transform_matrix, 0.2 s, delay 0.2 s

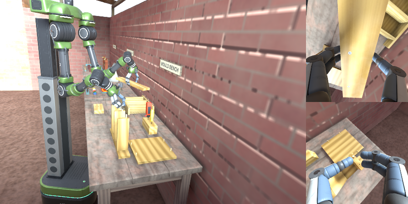R 519 -385 325, 63 -25 -74, -28 -96 9, 16, tips 0 -17 130, 12 16 131, -12 16 130. L 489 180 349, -3 2 -100, 70 72 -1, 68, tips 0 43 145, 12 -43 146, -12 -43 146. Base. Camera 720 -1508 745, -2 95 -31, 100 5 8
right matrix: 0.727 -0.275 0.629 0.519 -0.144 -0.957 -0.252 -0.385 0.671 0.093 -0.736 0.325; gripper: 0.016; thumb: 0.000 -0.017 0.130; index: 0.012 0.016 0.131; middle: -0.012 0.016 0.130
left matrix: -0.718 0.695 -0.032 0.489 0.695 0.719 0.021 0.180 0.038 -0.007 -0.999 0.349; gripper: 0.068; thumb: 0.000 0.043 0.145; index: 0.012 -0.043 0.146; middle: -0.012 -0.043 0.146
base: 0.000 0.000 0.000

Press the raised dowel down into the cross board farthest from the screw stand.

right matrix: 0.780 -0.472 0.411 0.523 -0.412 -0.882 -0.231 -0.386 0.471 0.011 -0.882 0.328; index: 0.012 0.015 0.130; middle: -0.012 0.017 0.130
left matrix: -0.718 0.695 -0.033 0.489 0.695 0.719 0.022 0.179 0.039 -0.007 -0.999 0.350; gripper: 0.053; thumb: 0.000 0.007 0.137; index: 0.012 -0.011 0.139; middle: -0.012 -0.011 0.139
